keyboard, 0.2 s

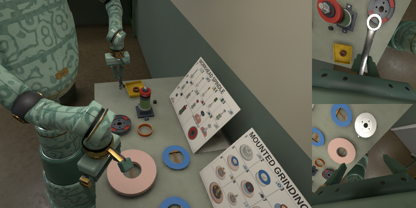R -109 532 296, 0 100 0, -39 0 -92, 110. L -156 613 894, -1 100 1, -95 0 -32, 19. Base. Camera 811, 4 67 75, 100 -6 0

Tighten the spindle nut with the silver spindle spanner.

L> a30 f34 w12 e1 x19
